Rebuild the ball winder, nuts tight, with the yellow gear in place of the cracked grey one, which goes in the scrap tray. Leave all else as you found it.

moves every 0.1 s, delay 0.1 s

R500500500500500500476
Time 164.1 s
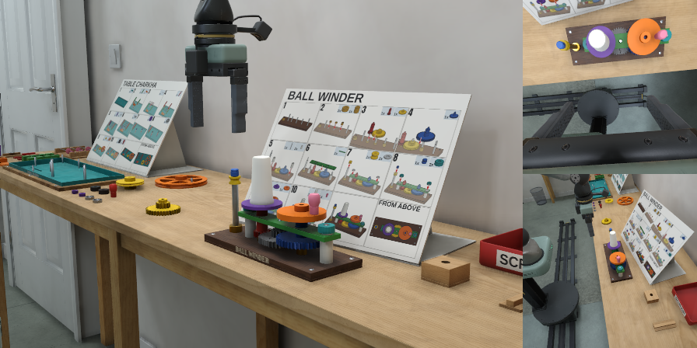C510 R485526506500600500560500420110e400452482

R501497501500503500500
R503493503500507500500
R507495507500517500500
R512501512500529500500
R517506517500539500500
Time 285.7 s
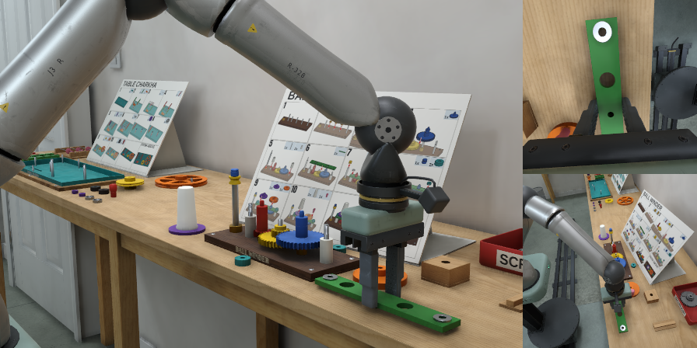C510 R542576454500600501421500439035e464472457

R496472507
R494471512
R491473517
R489477521
R487481524
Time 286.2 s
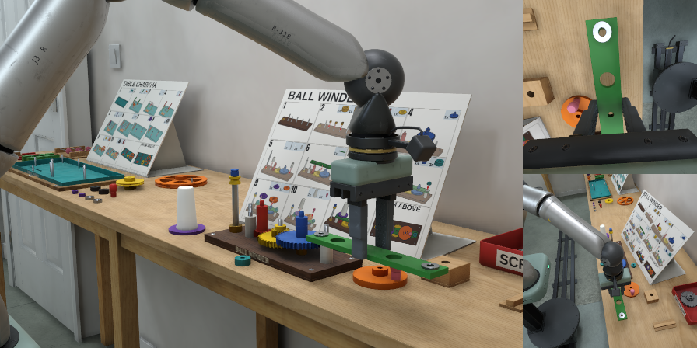C510 R538561462500600501421500439035e455466458

R487485526
R486487527
R485490528
R485492528
R485494529
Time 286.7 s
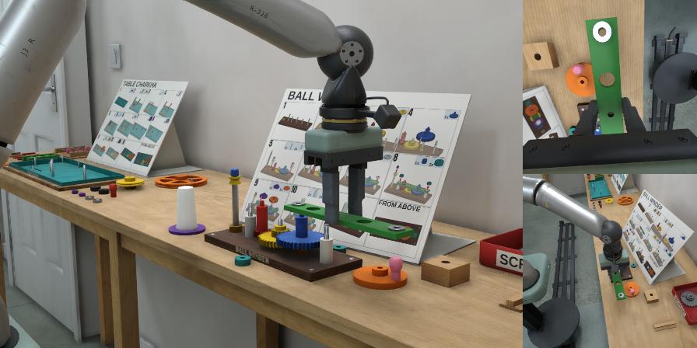C510 R531555477500600500421500439035e448463462

R484495530
R484496529
R485496529
R485497529
R484498529
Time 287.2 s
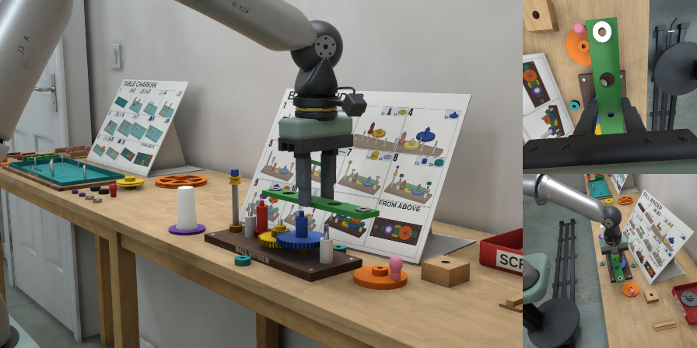C510 R522552493500600500421500439035e442461465

R484499530
R485500530
R486503527
R488505523
R492508516
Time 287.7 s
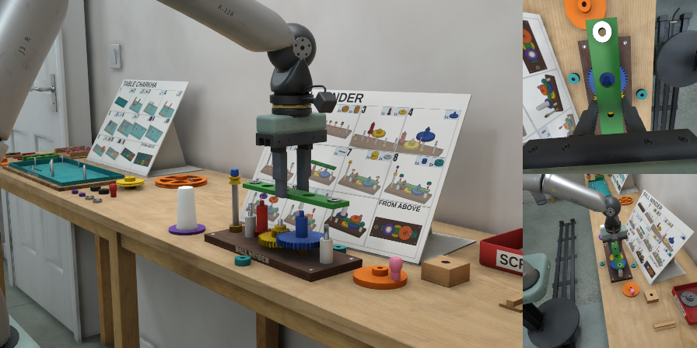C510 R514553509500600500421500439035e439462470

R495511509
R498513503
R500512501
R500507500
hold
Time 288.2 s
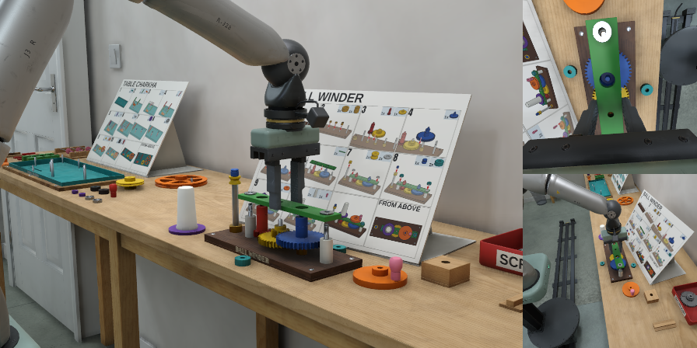C510 R513559511500600501421500439035e440463472

hold
hold
R500502500
R500504500
R500505500
R500504500
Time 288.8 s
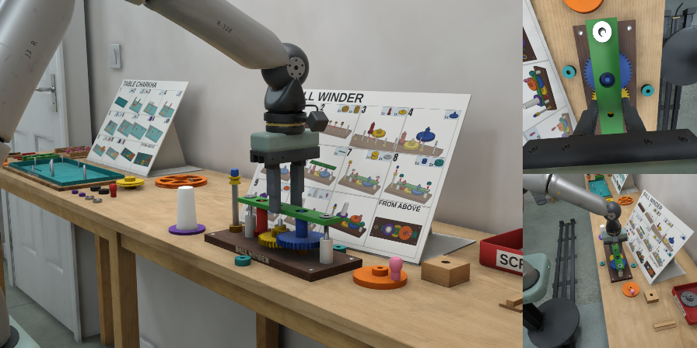C510 R513561511500600501421500439035e441463473

R500503500
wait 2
R500499500
R500500500
R500503500
R500506500
